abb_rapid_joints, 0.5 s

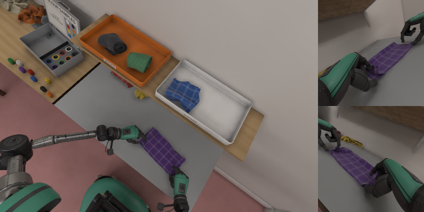R joints 30 68 -60 124 -14 -22 90, 455 -119 29, 31 41 -86, 86 27 44, 18, tips 15 24 124, 15 70 125, 6 43 74, -10 41 64, -21 39 59. L joints 28 60 -47 110 83 -16 -13, 486 115 28, 17 -49 -86, -76 49 -43, 18, tips 15 -24 124, 15 -71 125, 7 -43 74, -10 -40 65, -21 -39 59. Torso joints 221. Base. Camera 322 3 978, 38 15 -91, 58 -81 11
T_ROB_R: MoveAbsJ [29.6,67.7,-60.2,123.6,-14.0,-22.4,89.7], vmax, fine, tool0;
T_ROB_R: g_MoveTo 18.0;
T_ROB_R: Set_thumb [14.8,23.7,124.2];
T_ROB_R: Set_index [15.0,70.1,124.9];
T_ROB_R: Set_middle [6.3,43.1,73.9];
T_ROB_R: Set_ring [-9.8,41.0,63.9];
T_ROB_R: Set_little [-21.2,38.9,59.1];
T_ROB_L: MoveAbsJ [28.1,59.7,-47.5,109.8,82.7,-16.3,-12.8], vmax, fine, tool0;
T_ROB_L: g_MoveTo 18.2;
T_ROB_L: Set_thumb [15.2,-23.8,124.2];
T_ROB_L: Set_index [15.0,-70.6,125.4];
T_ROB_L: Set_middle [6.5,-43.3,73.5];
T_ROB_L: Set_ring [-9.8,-40.5,65.2];
T_ROB_L: Set_little [-21.2,-38.9,59.1];
Set_torso [220.6];
Set_base [0.0,0.0,0.0];

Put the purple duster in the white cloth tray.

T_ROB_R: MoveAbsJ [32.3,68.4,-62.3,124.0,-9.5,-23.1,87.1], vmax, fine, tool0;
T_ROB_R: g_MoveTo 17.8;
T_ROB_R: Set_thumb [15.2,23.8,124.3];
T_ROB_R: Set_index [14.7,70.1,124.8];
T_ROB_R: Set_middle [6.3,42.7,73.6];
T_ROB_R: Set_ring [-9.8,40.0,66.0];
T_ROB_R: Set_little [-20.8,39.0,59.1];
T_ROB_L: MoveAbsJ [28.6,59.8,-47.4,110.0,80.7,-17.9,-10.0], vmax, fine, tool0;
T_ROB_L: g_MoveTo 17.8;
T_ROB_L: Set_thumb [15.2,-23.5,124.1];
T_ROB_L: Set_index [14.8,-69.9,125.5];
T_ROB_L: Set_middle [6.5,-43.9,74.6];
T_ROB_L: Set_ring [-9.8,-40.4,65.5];
T_ROB_L: Set_little [-20.9,-39.0,59.2];
